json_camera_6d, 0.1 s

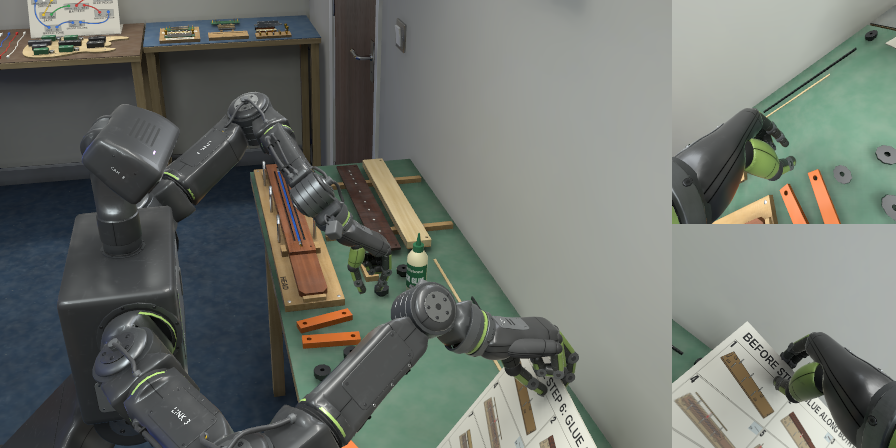R 285 215 979, 45 82 34, 88 -48 0, 10, tips 16 37 123, 23 64 126, 6 59 125, -11 43 56, -22 42 51. L 67 120 1403, 2 91 42, -98 10 -17, 7, tips 15 -31 125, 15 -63 125, 7 -43 74, -10 -40 66, -22 -39 59. Base. Camera 916, 0 -87 -48
{"right": {"position": [0.285, 0.215, 0.979], "rotation": [-0.169, -0.298, 0.939, 0.876, -0.482, 0.004], "gripper": 0.010, "thumb": [0.016, 0.037, 0.123], "index": [0.023, 0.064, 0.126], "middle": [0.006, 0.059, 0.125], "ring": [-0.011, 0.043, 0.056], "little": [-0.022, 0.042, 0.051]}, "left": {"position": [0.067, 0.120, 1.403], "rotation": [0.201, 0.409, -0.890, -0.979, 0.103, -0.173], "gripper": 0.007, "thumb": [0.015, -0.031, 0.125], "index": [0.015, -0.063, 0.125], "middle": [0.007, -0.043, 0.074], "ring": [-0.010, -0.040, 0.066], "little": [-0.022, -0.039, 0.059]}, "base": [0.000, 0.000, 0.000]}

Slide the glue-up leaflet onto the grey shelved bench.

{"right": {"position": [0.297, 0.242, 0.933], "rotation": [-0.171, -0.292, 0.941, 0.866, -0.501, 0.002], "gripper": 0.000, "thumb": [0.014, 0.054, 0.117], "index": [0.022, 0.048, 0.121], "middle": [0.006, 0.051, 0.121], "ring": [-0.011, 0.043, 0.056], "little": [-0.021, 0.042, 0.051]}, "left": {"position": [0.067, 0.120, 1.403], "rotation": [0.201, 0.410, -0.889, -0.979, 0.103, -0.174], "gripper": 0.007, "thumb": [0.015, -0.031, 0.125], "index": [0.016, -0.063, 0.126], "middle": [0.007, -0.043, 0.074], "ring": [-0.010, -0.040, 0.066], "little": [-0.022, -0.039, 0.060]}, "base": [0.000, 0.000, 0.000]}
